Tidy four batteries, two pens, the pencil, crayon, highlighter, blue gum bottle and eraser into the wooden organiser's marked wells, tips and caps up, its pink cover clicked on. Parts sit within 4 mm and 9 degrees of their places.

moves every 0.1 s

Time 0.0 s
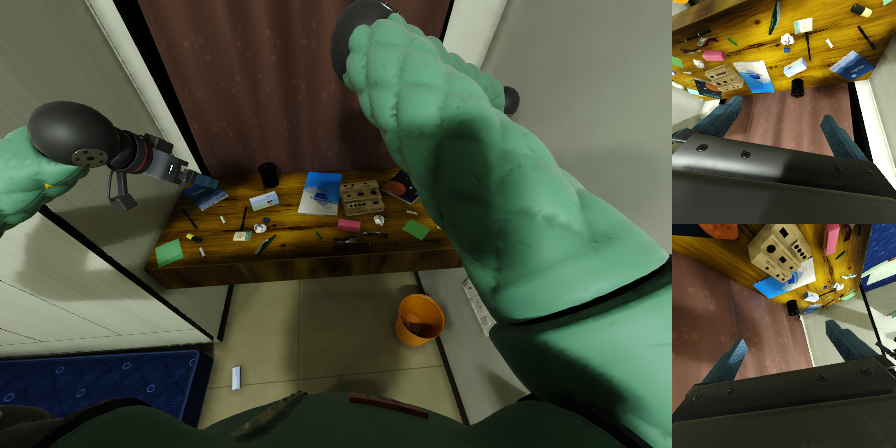C549 R568605432423560523470498405110e512525357 L417588362516578560408490538110e312590262

R501499499 L501498499
R501497499 L501497499
R501493499e502498502 L501493499e502498502
R501487499e502492502 L501487498e502491502
R501481498e502486502 L501480498e502486502
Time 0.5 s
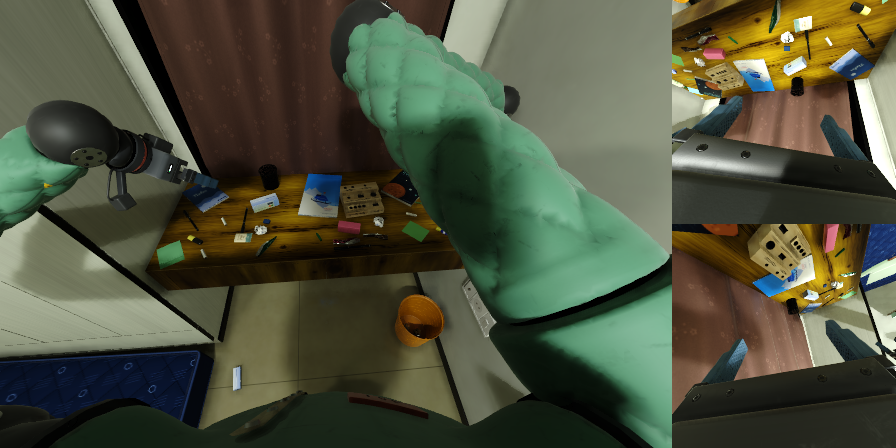C549 R568605432423560523470497405110e512526357 L417588362516578560408490538110e312591262

R501477498e502483501 L502476498e502484503
R501472499e501481501 L502472499e502482505
R502474499e502482501 L501474499e502483504
R501478499e502483502 L501477499e502484503
R501479499e502484502 L501478499e502484502
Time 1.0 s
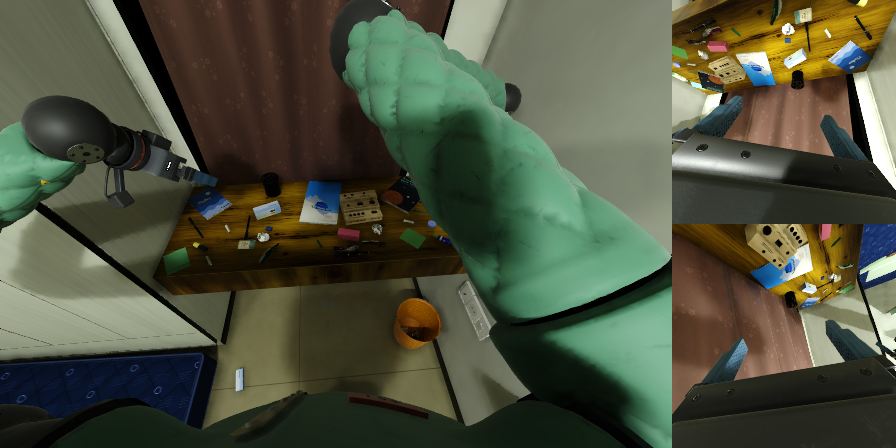C549 R568603432423560523470497405110e512525356 L417586362517578560408490538110e312591263

R501478499e502483502 L501477499e502482502
R502478498e502483502 L501478499e501482502
R501477498e502483502 L501477498e502483502
R501477498e502483502 L501477498e502483502
R501479498e503483502 L501478499e502483502
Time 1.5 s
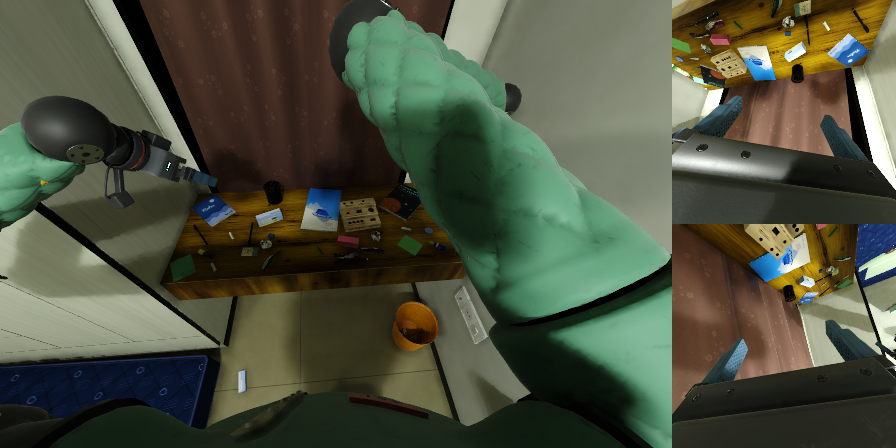C549 R568603432423560523470498405110e511524356 L417586361517578560408490538110e312590262

R502480499e503484502 L501479499e502484502
R502478499e503483502 L502477499e502483503
R501478499e502484502 L502478498e502483502
R501477499e502483502 L501477498e502483502
R501477498e502483502 L501476499e502482502
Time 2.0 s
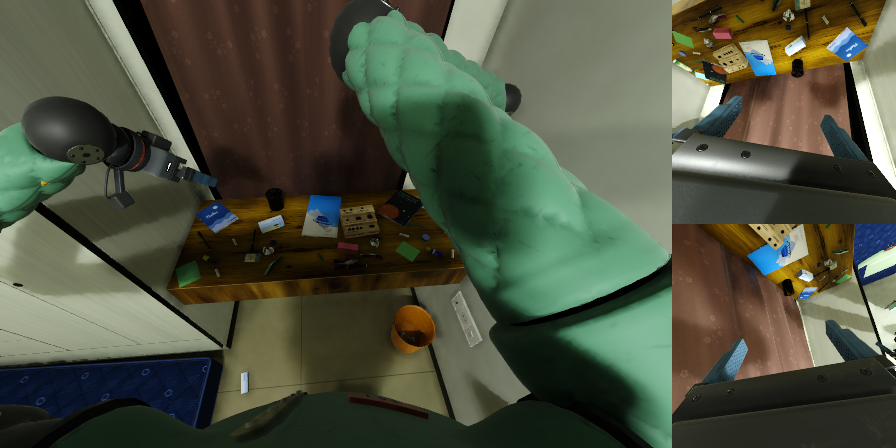C549 R568603432423560523470498405110e512525356 L417586361517578560408490538110e312591262

R501480498e503484502 L501479499e502483501
R501485499e503487503 L501484498e501484499
R502490499e503493503 L501490498e501491500
hold
hold
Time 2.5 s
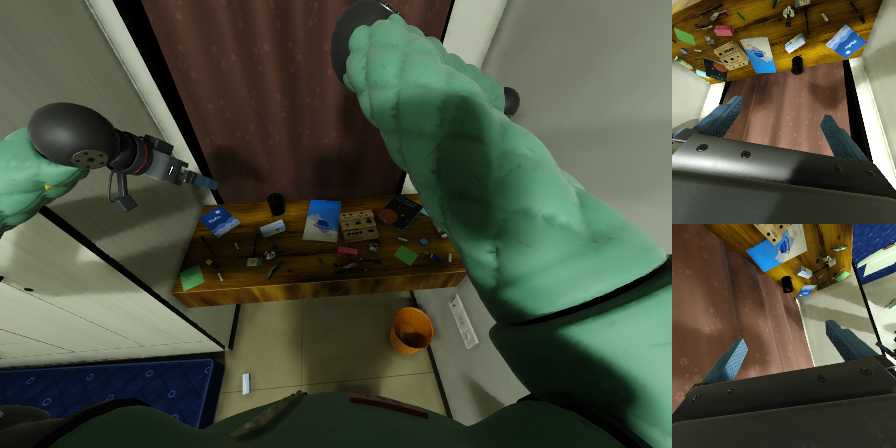C549 R569605432423560523470498405110e512525357 L417588361516578560408490538110e312590261

hold
hold
hold
R503503501499499498500e508499503 L505502502500502499500
R506510505497498496500e516496505 L509508507499504496500
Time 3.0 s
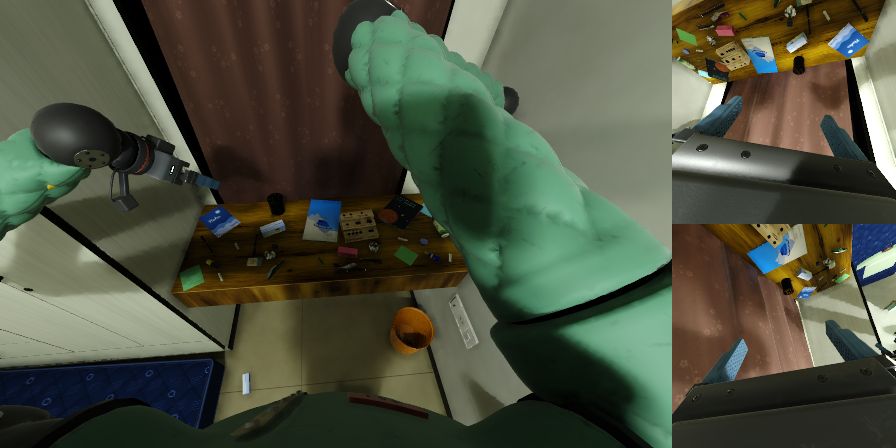C549 R569606433424562521471497404110e513524357 L418589363519578559409492540110e313591262

R511520512495496493500e524498508 L514517514498507493500
R514529516493494489500e529502510 L518525520499510491500
R517533519492493486500e527511511 L520533523499511487500
R518535518492492485500e520527511 L520538522499511485500
R518536516493492484500 L517542518499510484500
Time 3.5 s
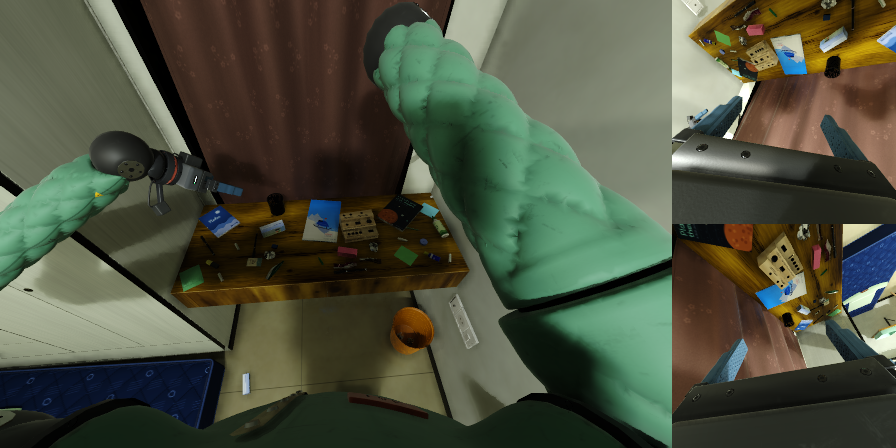C549 R576622441436577505480490403110e525527361 L426604373543574552417510555110e317604261

R517536513493492484500 L515545514500508483500
R517534511493493484500 L514546510501506482500
R518535510494493484500 L514547506501504482500
R518535509494492484500 L513547502501502481500
R518534507494492484500 L511546499502500481500
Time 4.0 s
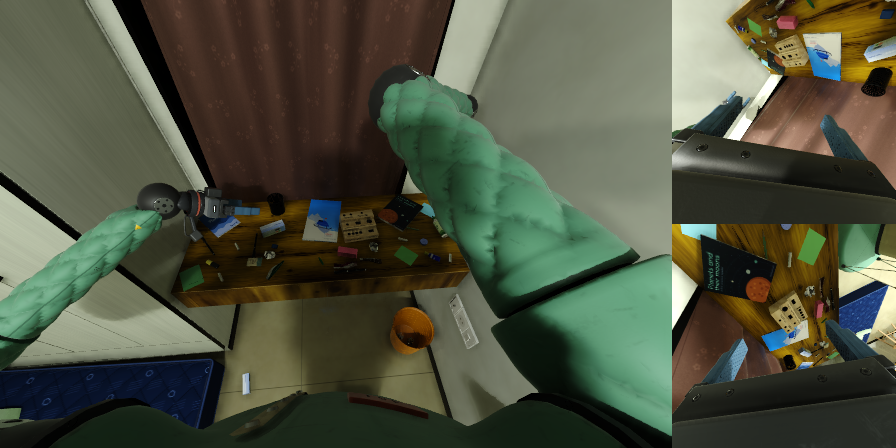C549 R586644449465592484492480402110e529547364 L434633378572552546432538563110e325623250

R518532506495492484500 L510544496502498481500
R518531505496492483500 L509541493502497481500
R518529504496492483500 L508534491502495482500
R517527503495491483500 L507530490502494482500
R518525502496491483500 L506524490501493483500
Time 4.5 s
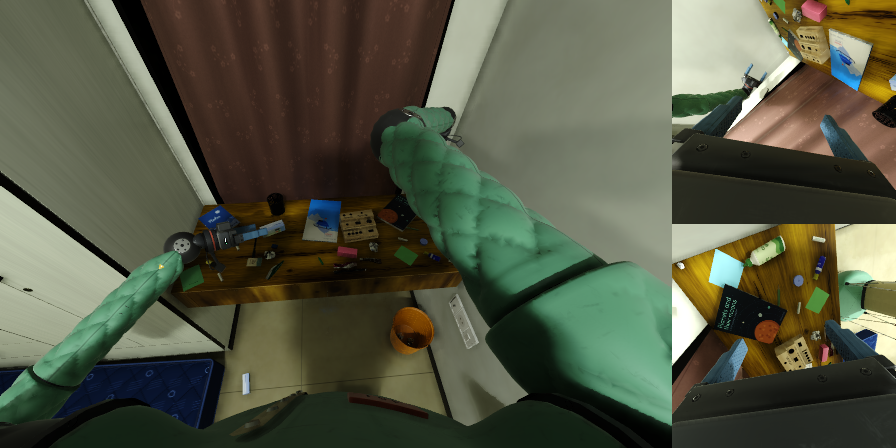C549 R595660452499596472500472404110e532566364 L438653375581523553444557560110e340645231

R517524502497491484500 L504519490501492484500
R517523502497491484500 L502516490501490483500
R517521501497491483500 L501512491500490483500e553538469
R516518501497491483500 L500507492499490484500e552533474
R515516501497491483500 L498505493499490484500e550529477
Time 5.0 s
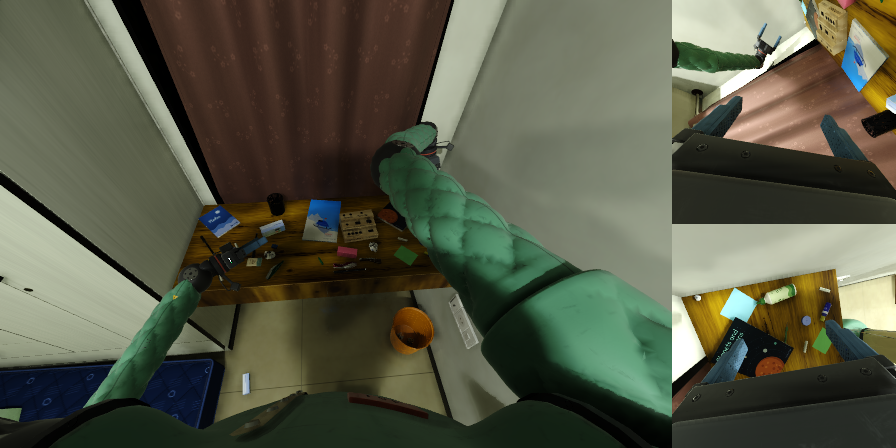C549 R604672454533589468506465407110e533583362 L437661370574499568455573550110e365664212

R515514501498491484500 L496503494499490484500e548524480
R515511501498491484500 L495500495498490484500e545520483
R515508502498491483500 L494499496497490484500e543517485
R514506502499491483500 L493498497496490485500e538514488
R514503502499490484500 L493497498495490485500e533511491
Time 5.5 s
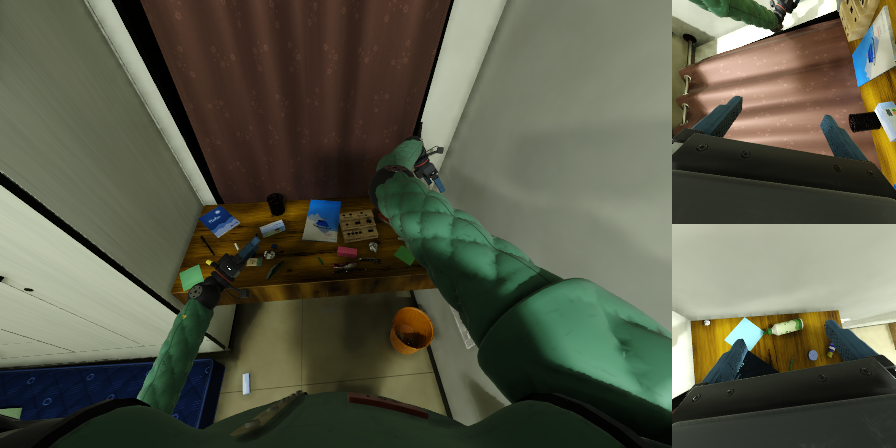C549 R610677456561575472509459409110e533596358 L434662369559485579468586540110e388673199

R513501503499490483500 L492497498495490484500e529509493
R513497504500490483500 L492498499495491485500e523507495
R512495505500490484500 L492497500494491485500e518505497
R511491507501490484500 L492497500493492485500e511503498
R510489507501490484500 L493499500492492485500
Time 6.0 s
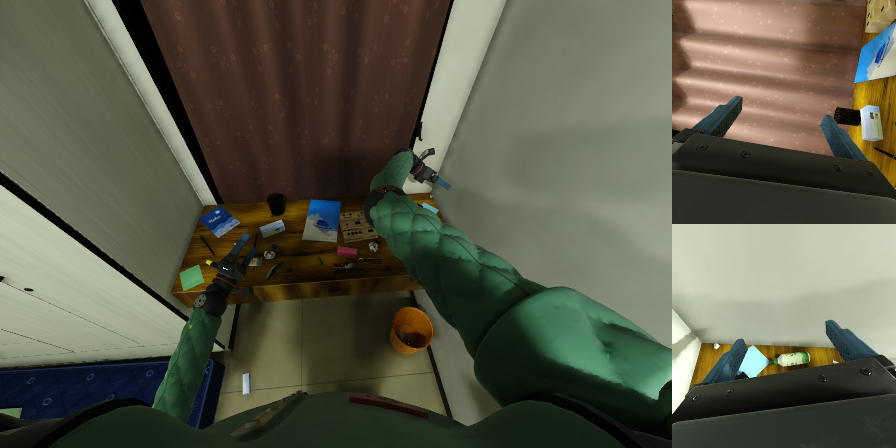C549 R617676460586549488513455412110e530607353 L428661369537481591492597524110e400676193

R508486507501489484500 L494501501491492485500
R508483508502489484500 L495501501491493486500
R506481509502489484500 L496502501490493486500
R505478509502489484500 L496504501489494486500
R503475510503489484500 L498505501488494486500
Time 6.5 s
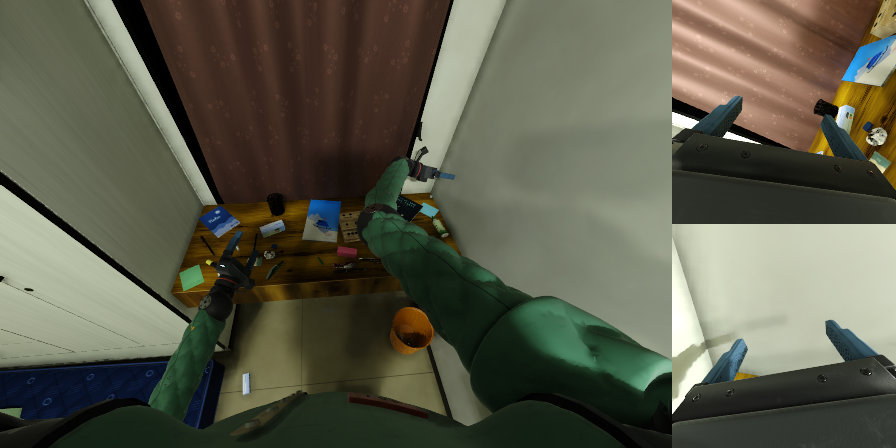C549 R620666466597522507517453413110e526617347 L425663370521491597517598505110e390672193

R502475510503488485500e506521489 L500506501488494487500
R501472510503488485500e505521488 L501507501487495488500
R500471509503488485500 L502508500486496489500
R498470509502487486500 L503509499486496489500
R496470508502487486500 L504510498485495490500
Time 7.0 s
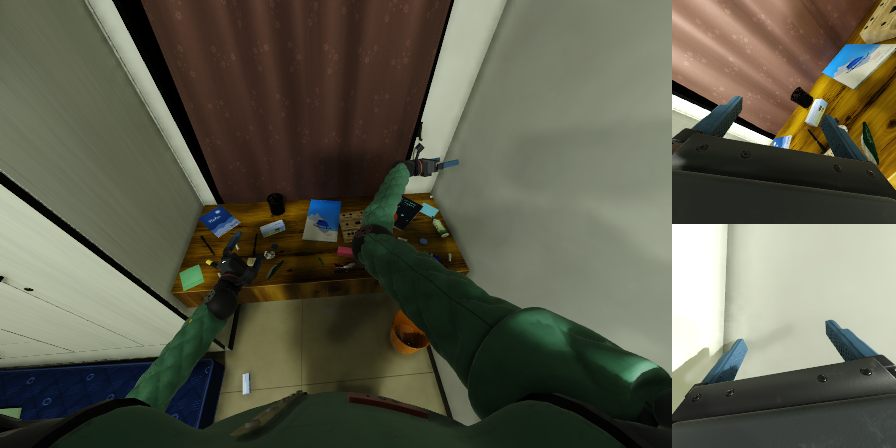C549 R619651472595495530524451416110e524628339 L426668371512512599540590484110e369664201

R495470507503486486500 L504511498484496491500
R495470506502486487500e512525484 L505511498483496492500
R493471505501486487500e516528481 L504510497483496493500
R492472504501485487500e517528481 L504509496483496495500
R491475502500484488500e517527480 L503509496482497496500
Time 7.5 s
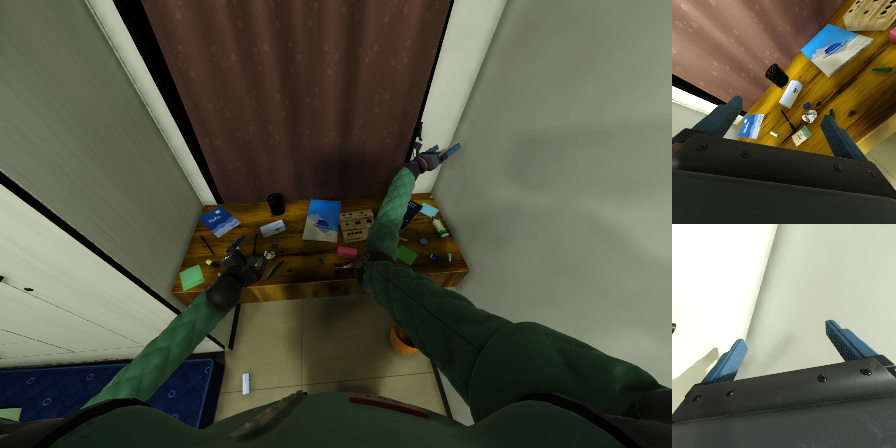C549 R615636476580473554534446423110e526642329 L428675370507541591553575462110e355657214

R490477500499484489500 L501508497482497497500
R489481498498484489500 L500506497482497498500
R490485496497485489500 L501504496484498500500
R490490494495484490500 L501501496489499500500
R491494491494484490500 L501500496493500500500
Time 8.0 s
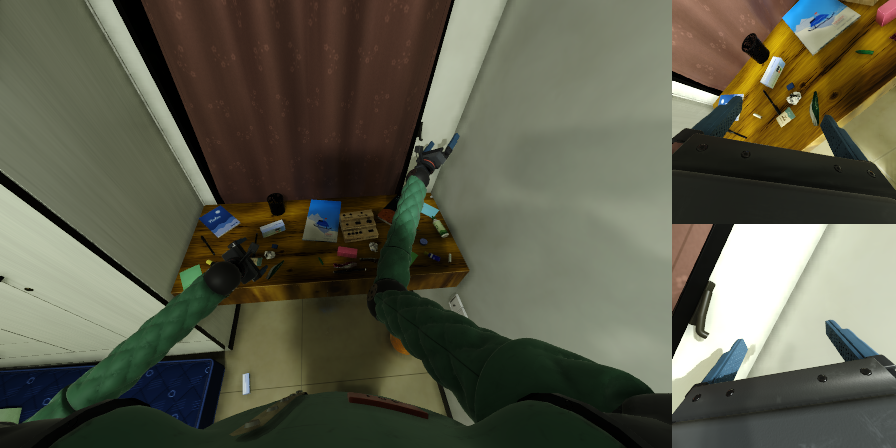C549 R608629474554465576543434439110e535657315 L427678368505564577557561445110e348652227

R491498488493485491500
R491502487492485492500
R491506485491485492500
R493511483489486492500
R494515481488487493500
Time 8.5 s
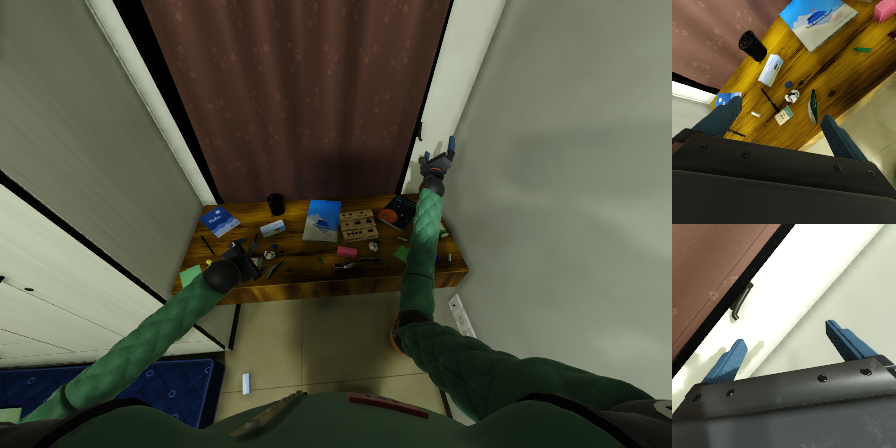C549 R602633467527474593545418465110e552670298 L427678368505565576557560444110e346651228

R495518479487487494500
R495520476487488494500
R496521474486489494500
R497523472485489494500
R498524471485490494500
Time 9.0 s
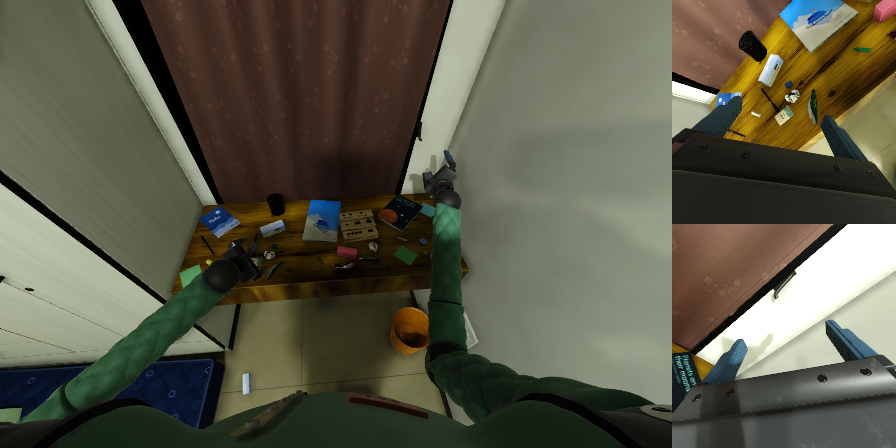C549 R598644456507496600541409494110e572678281 L427678369505565576557560444110e346651229

R500526468485490495500
R500526467485491495500
R501527464484492495500e533501474
R501527463483492495500e528500476
R502527460482493495500
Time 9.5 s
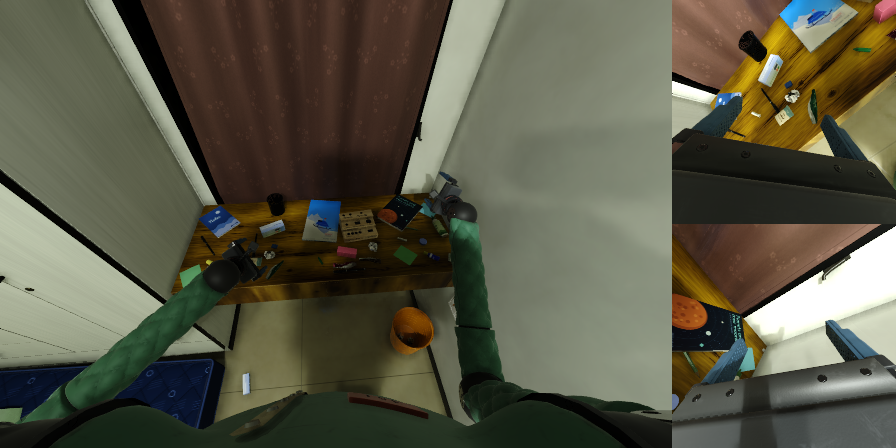C549 R597661435491530595529409531110e589680264 L426678369505565576557560444110e346651229

R503526459483494495500
R504525457483494495500e527497476
R505524456482494495500e526496477
R505521459484495495500e523495480
R505518462486496495500e520495483
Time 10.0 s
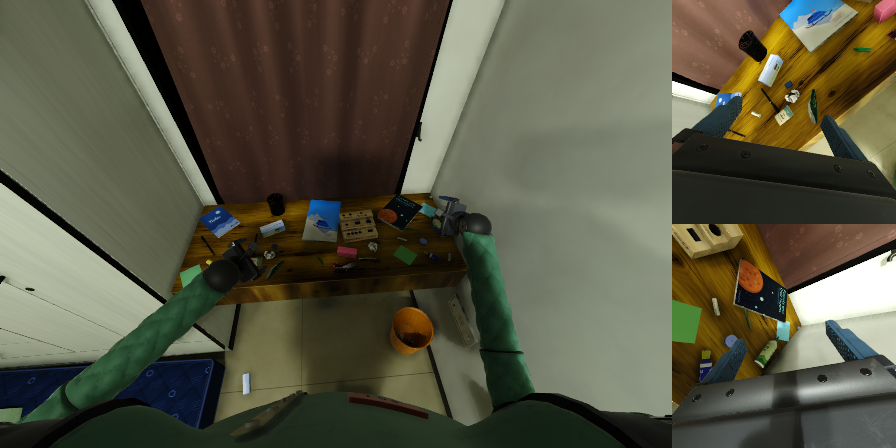C549 R598675413487558580516421559110e602679249 L426678369505565576557560444110e346652229

R503513471489498496500
R503507481493499498500
R502503491496499499500
hold
hold
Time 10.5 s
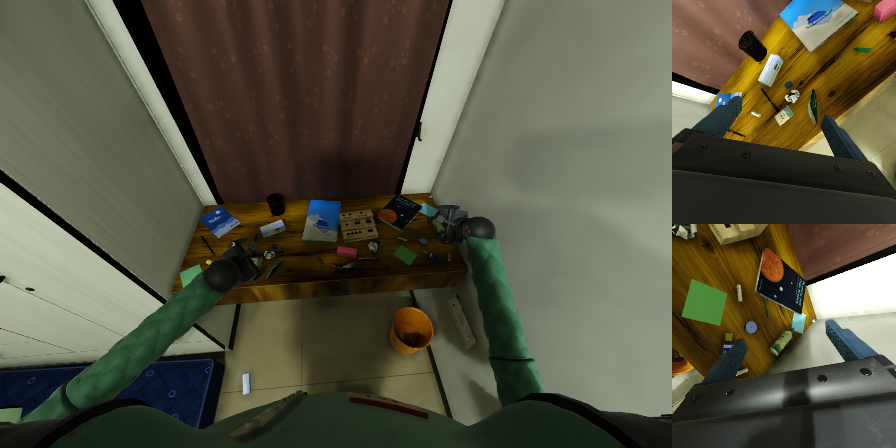C549 R599678406487566574512427567110e607678245 L426678369505565576557560444110e346652229

hold
hold
R501497499 L500497498
R501497498 L501497498
hold
hold
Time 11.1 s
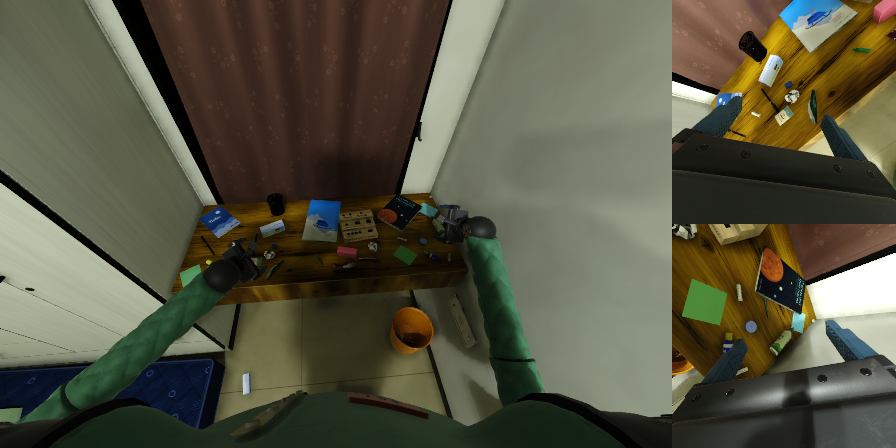C549 R599677406487566574512427567110e608678245 L427678369505565576557560444110e346652229

hold
B498503501
R501498499 L500498499 B490512504
B480523509
R496494495501500500500 B473530512
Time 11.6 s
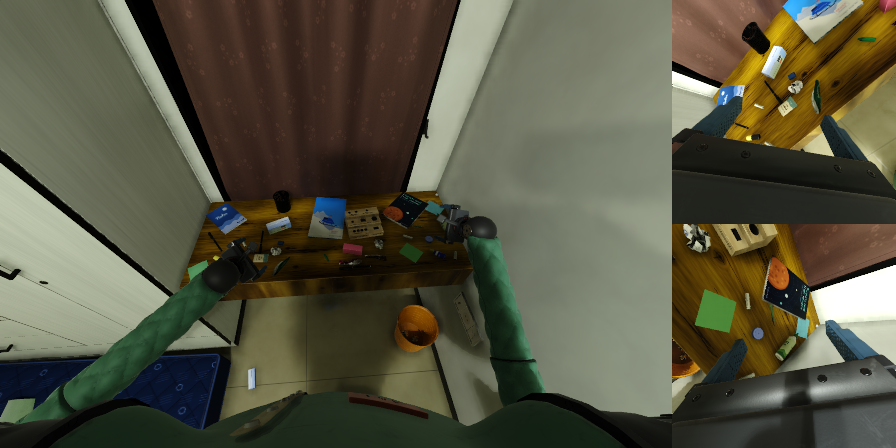C549 R597678405487566574513427567110e607678243 L425677367505566575556561444110e344651229

B472531512
B477527509
B488515505
hold
R509508507
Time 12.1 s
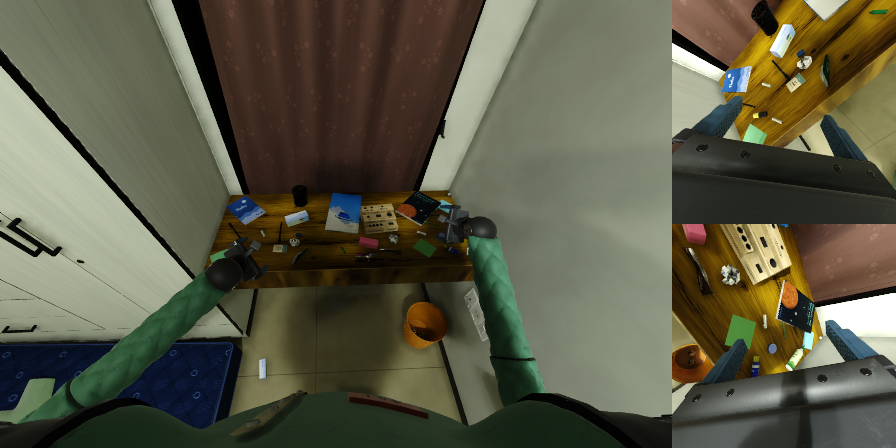C549 R602677408487565575512426567110e611678248 L429678371505565576557560444110e350653234

hold
hold
hold
hold
hold
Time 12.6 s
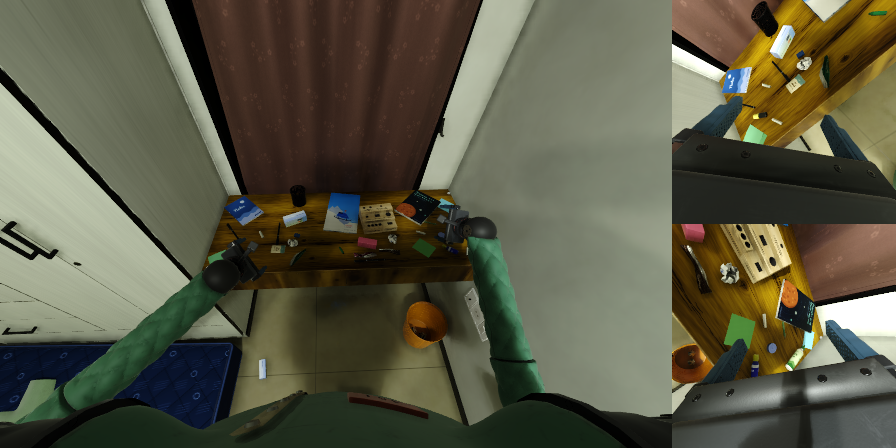C549 R599677406487565575513426567110e608678245 L427677369505565576557561444110e346651230

hold
hold
R505502500499502502460
R507503498499505504460
R509505497498508506460
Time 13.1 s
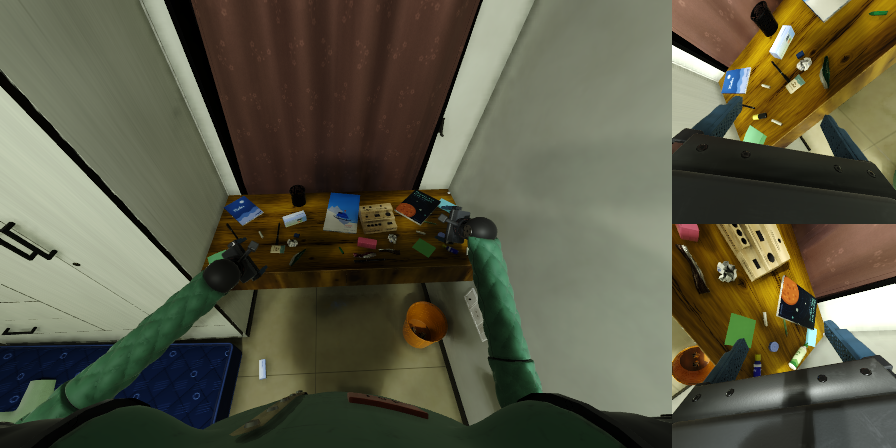C549 R601679406488566574519428567095e606678244 L426678369505565576557560444110e345651229

R512508496497511507460
R516511497497514509460
R518513498497515510460e474508506
R519514499497516511500e472508508
R519514498497516511500e474506509
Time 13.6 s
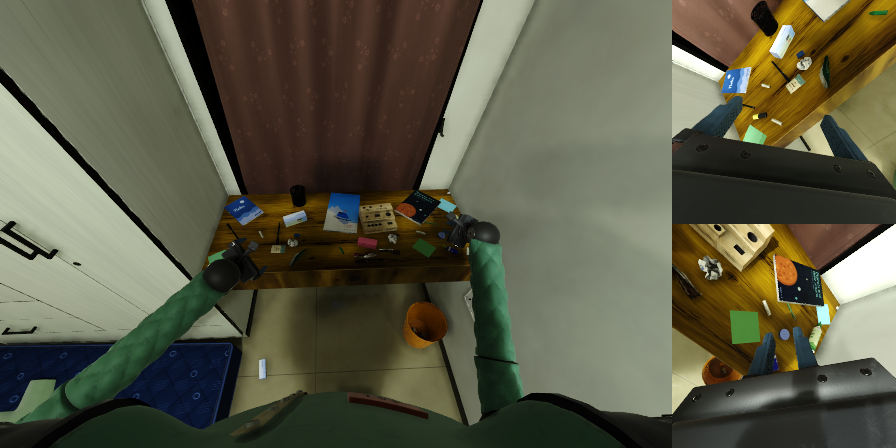C549 R610686405495569572549439562026e595682246 L427678369505565576557560444110e346651229

R519513498497516511500e475505509
R519512498498516510500e476504510
R519513497498516510500e475504511
R518513497498516510500
R518513498498516510500
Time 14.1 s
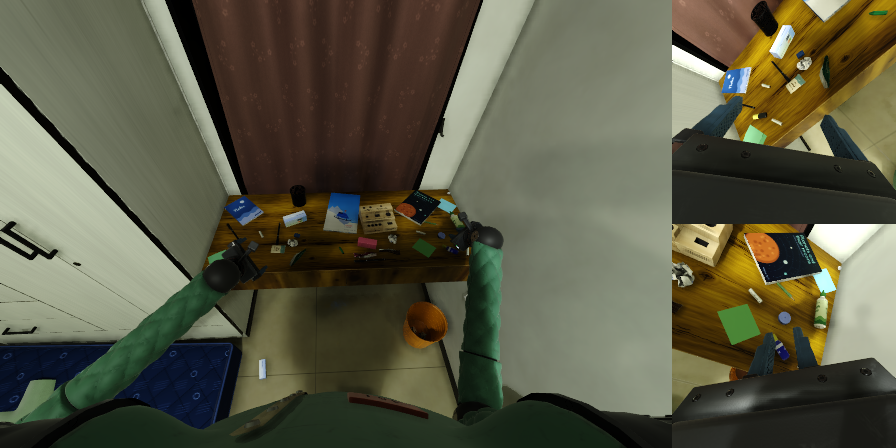C549 R620694404502572570576454545026e582685249 L427678369505565576557560444110e346651229

R519513498498516510500
R519513498499517509500
R518514497499517509500
R519513497499517510500
R520512498500517509500e479499518
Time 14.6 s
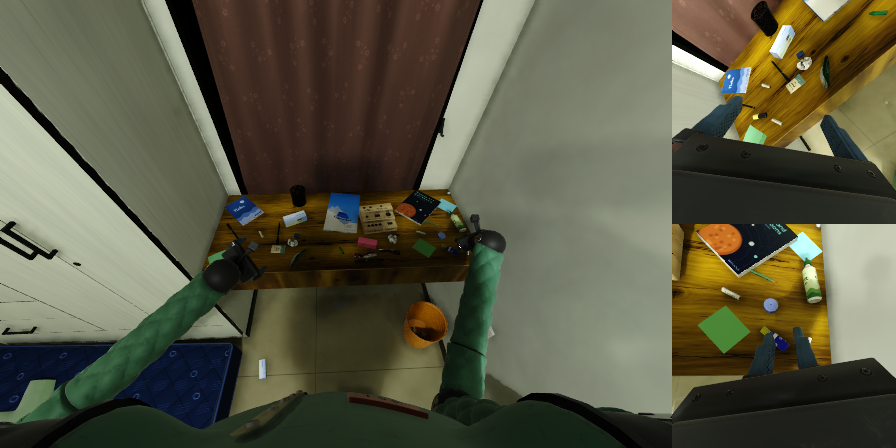C549 R629701404509574567593469522026e571685256 L427678369505565576557560444110e346651229

R519513497500517509500e478498519
R518513497500516509500e481497519
R519513498501517509500
R519513498501517509500
R519513498501517509500
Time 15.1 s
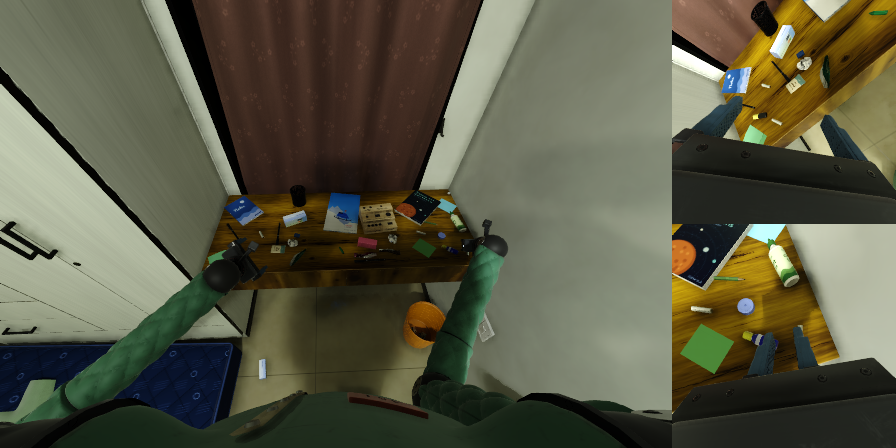C549 R639708403516576563599486491026e561684264 L427678369505565576557560444110e346651229

R519513497501517508500
R517515497501516508500
R515515497501514507500
R511514498501510504500
R506513499501506502500
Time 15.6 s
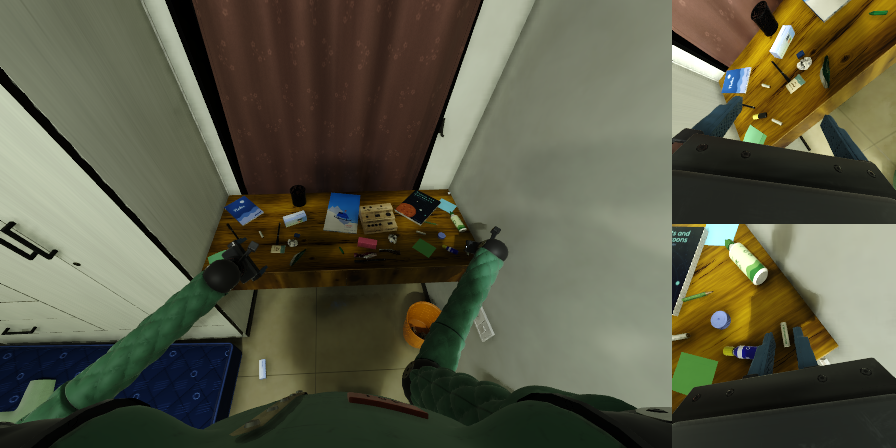C549 R647717402523577560594500465026e555682271 L427678369505565576557560444110e346651229

R504508498
R502501499
hold
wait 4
R500500499
hold
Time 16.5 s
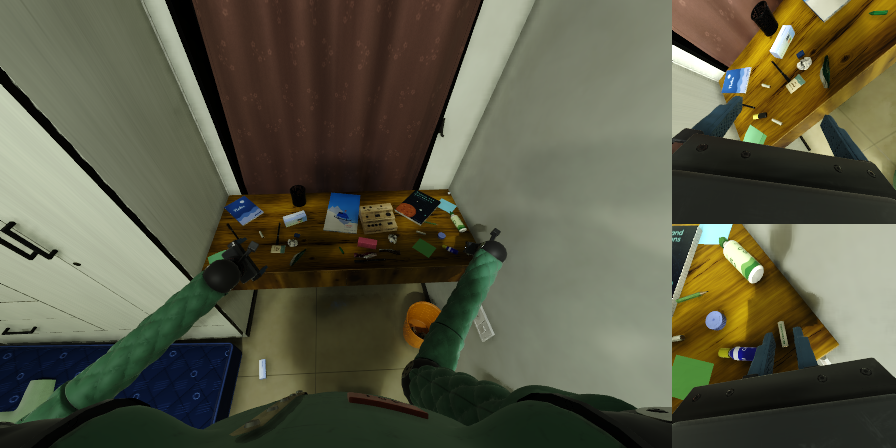C549 R647719402523577560593500463026e555682272 L427678369505565576557560444110e346651229

hold
hold
R501504503
R501508506
R501512507
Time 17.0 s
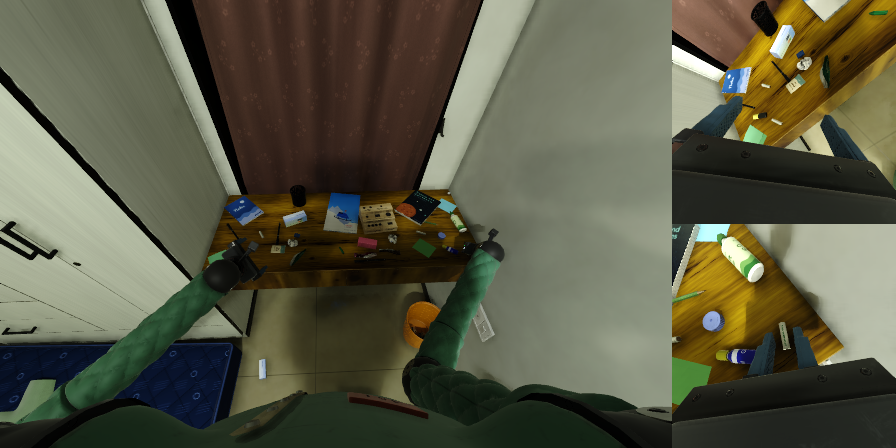C549 R647721403523577560593500463026e556682273 L427678369505565576557560444110e346651229

R501514508500499500500e504498510
R501513506e503498508
R501509502e503498505
R501506499e502499503
R501504499
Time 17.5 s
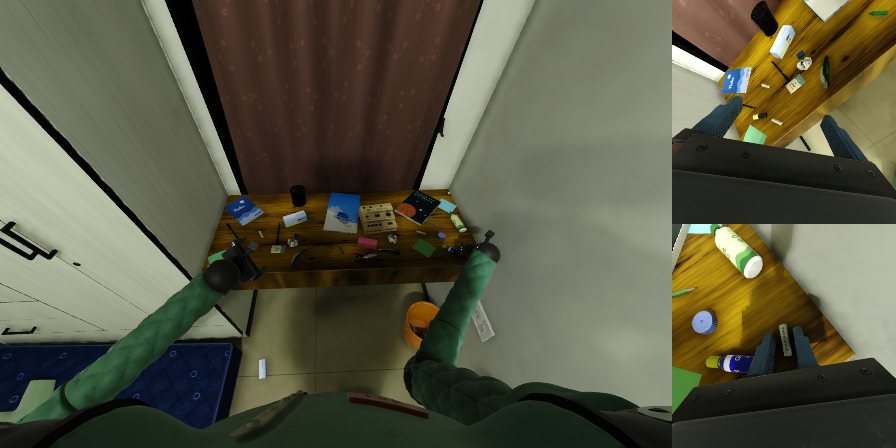C549 R648727406523577560593500464026e557681274 L427678369505565576557560444110e346651229

hold
hold
hold
R501504499500500500474
hold
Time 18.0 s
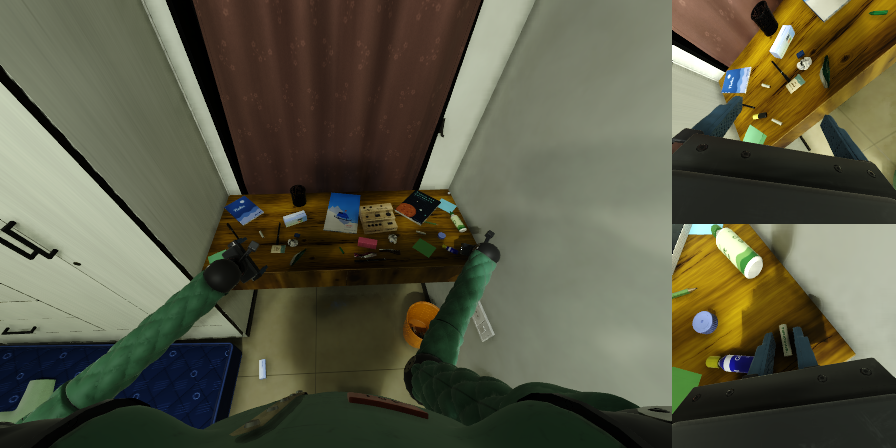C549 R648727406523576561593500464020e557681275 L427678369505565576557560444110e346652230

hold
R502504499499500501500
hold
hold
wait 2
R501496499
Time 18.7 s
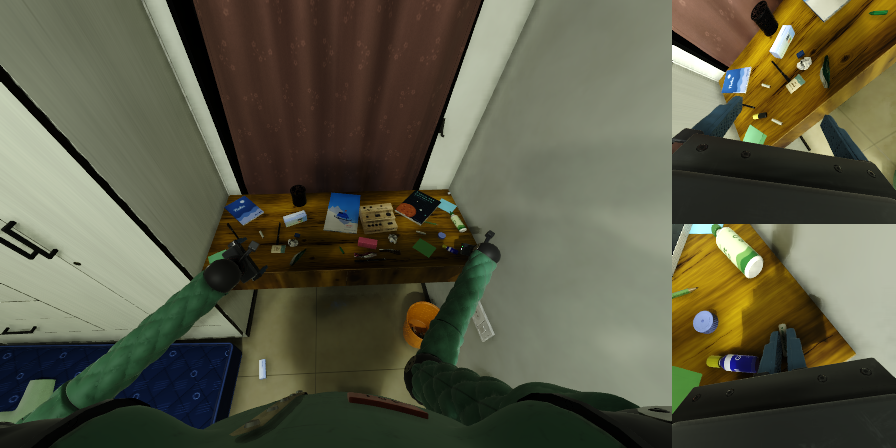C549 R648727406523576560593500464009e557681275 L427678369505565576557560444110e347652230

R501487499
R501473500
R500463499
R499458499499499500500e498496509
R497460500498497499500e501496510
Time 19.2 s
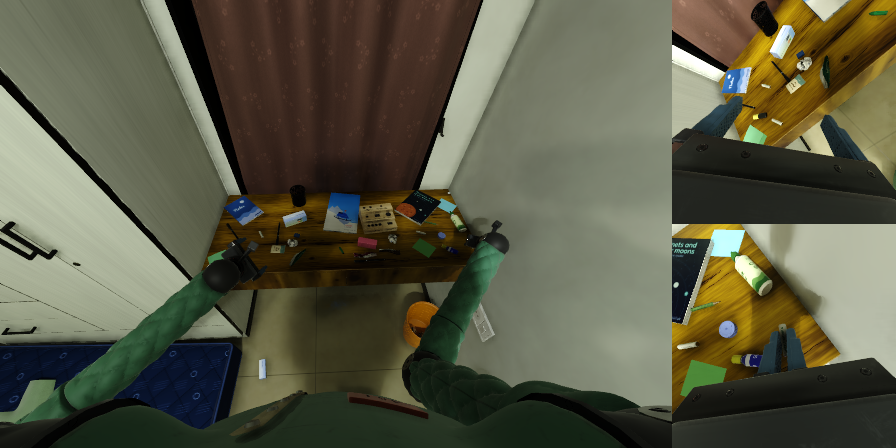C549 R647710406522577560594500465009e556681276 L427678369505565576557560444110e346651229

R491470504496491499500e508497508
R484484506493486499500
R481494507492484499500
R481500507493483500500
R480503507493482500500
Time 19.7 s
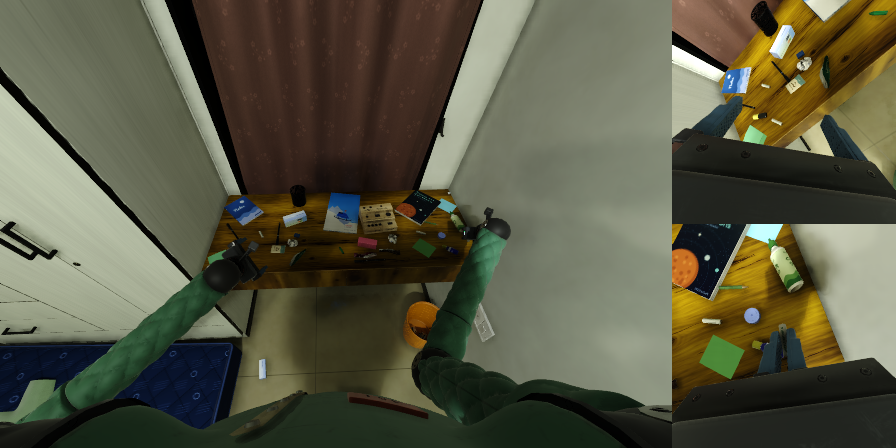C549 R637705410508584553600495493009e562680277 L427678369505565576557560444110e346651229

R480503506494481500500
R479503506494482500500
R480502506495482501500
R479502507495481501500
R480503506496481501500e514495511
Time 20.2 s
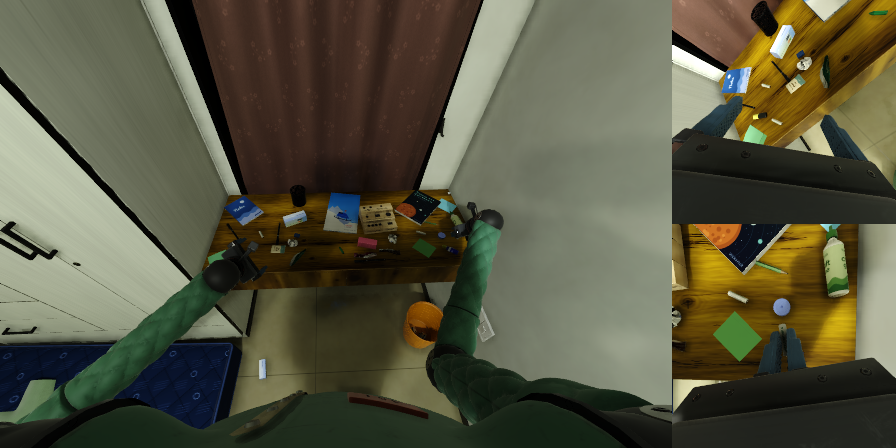C549 R626707414491589544596496528009e572679279 L427678369505565576557560444110e346651229

R480503506497481501500e511494512
R480502506497481502500
R480501506497482502500
R480501506498482502500
R480501506498481503500
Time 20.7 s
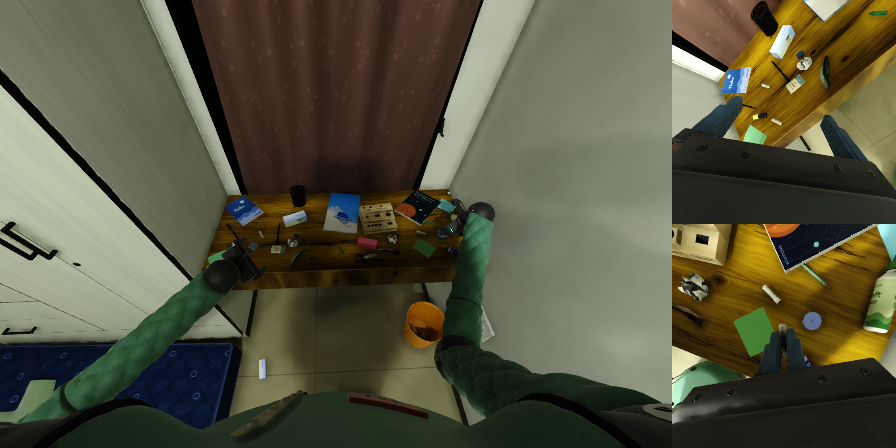C549 R614709418475591533580500559009e578676284 L427678369505565576557560444110e346651229

R480502506499481504500
R479502506500481504500
R480501506500481504500
R480500506500481504500e505491519
R480501506501482504500
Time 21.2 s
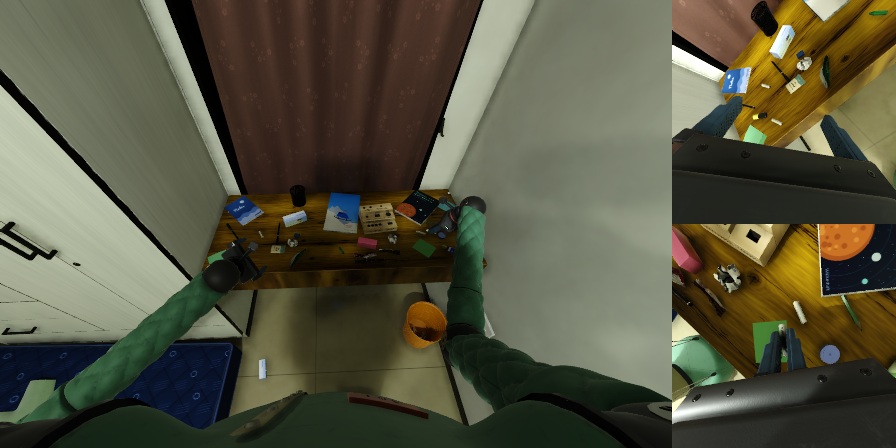C549 R604710421460589522557505582009e583672290 L427678368505565576557560444110e346651228

R479501506502482505500
R480501505502482506500
R480500506502482506500
R481500506503482506500
R480500506503482506500
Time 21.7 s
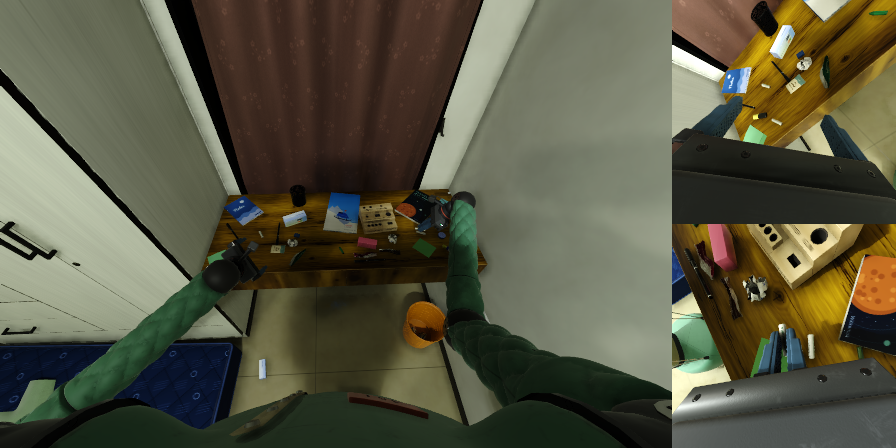C549 R592711425446584509525506597009e585668299 L427678368505565576557560444110e346651228

R480501505503483507500
R481505505504484507500
R483510505504486507500
R489519503503490505500
R495526501501495502500
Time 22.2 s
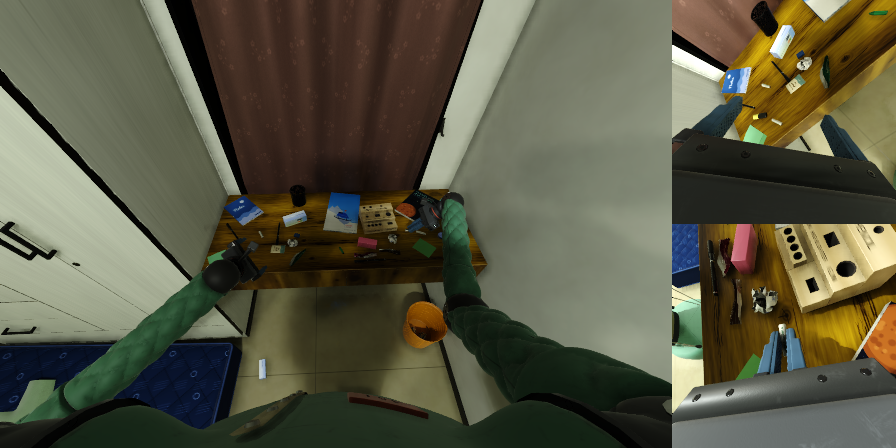C549 R583718427435576497496501600009e586662307 L427678368505565576557560444110e346651228

R499525499
R500519499501500500500
R501514498
R501508499
R501503499
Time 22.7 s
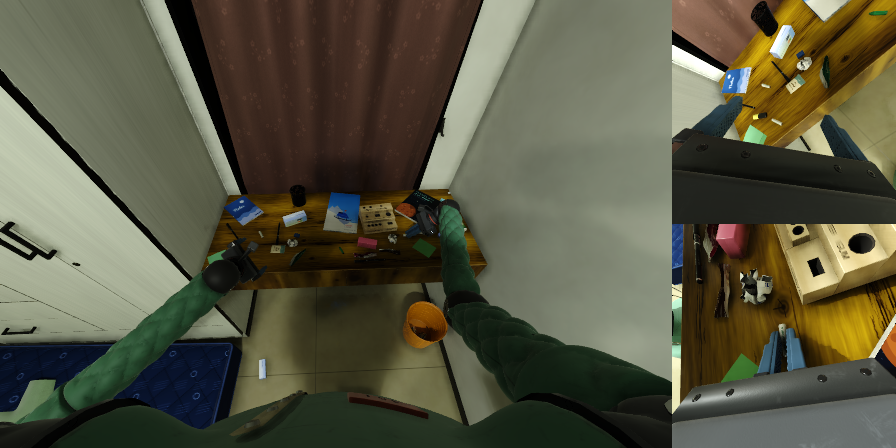C549 R582727428435576497496500600009e586661309 L427677368505565576557560444110e345651228

hold
hold
R500501499499500500510
R500501499499500500508
hold
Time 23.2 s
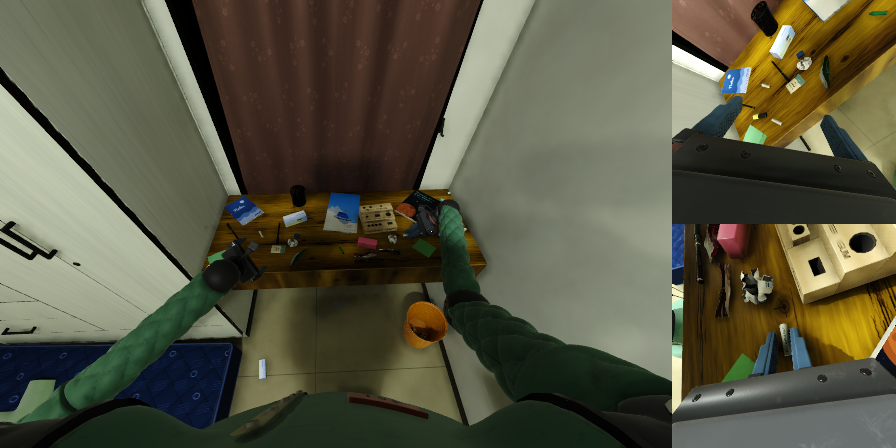C549 R583727428435576496496501600018e587660310 L427678369505565576557560444110e346651229

hold
R501501499
R504495499e498496505
R508487499
R511476500501500498500
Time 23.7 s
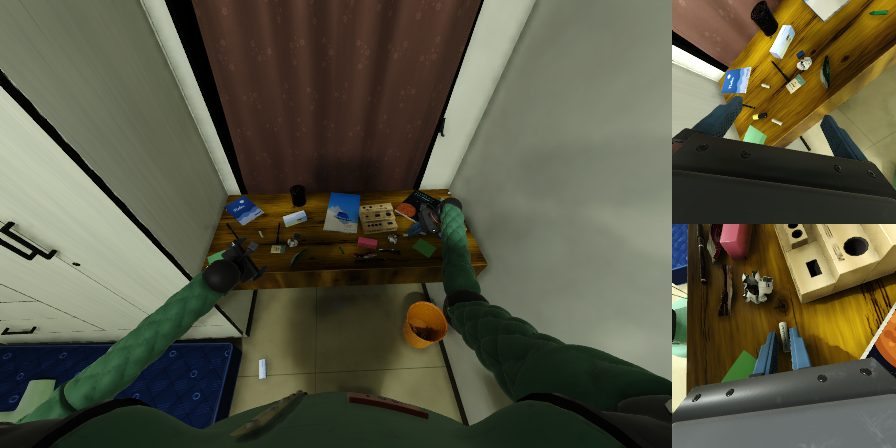C549 R585723428435576496496501600017e586660309 L427678368505565576557560444110e346651228

R511472499501500495500
R505481498501500489500
R498492499501500483500
R494498499500500481500
R495499499500500481509
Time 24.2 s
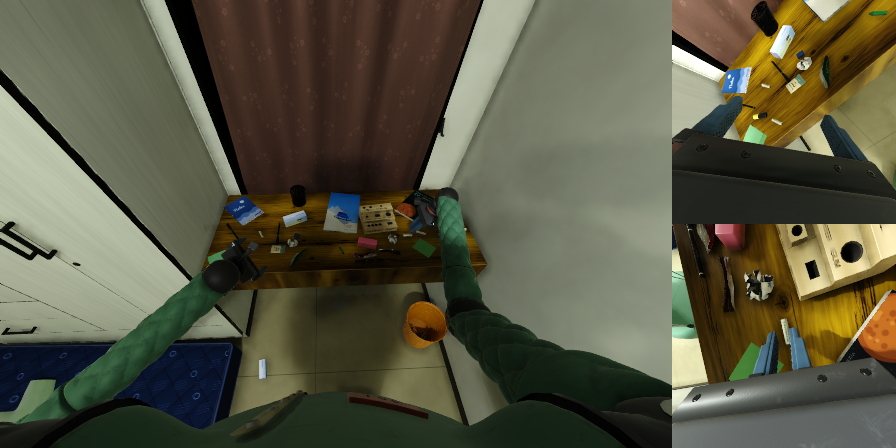C549 R585717428458591497496501600017e587663305 L427678368505565576557560444110e346651228

R495500499501500481500
R495499499501500481500
R496499499501500481500e495501501
R496498499501500481500e494500502
R495498499501499480500
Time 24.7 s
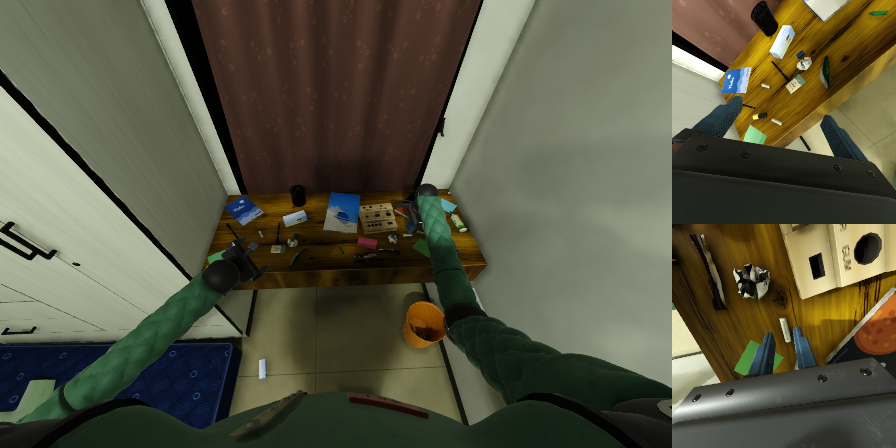C549 R582717428490599499496501600026e586666302 L427677368505565576557560444110e346651228

R496498499501500481500
R496497499501500481500
R496497499501500481500
R496497499501500481500
R495497498501500481500
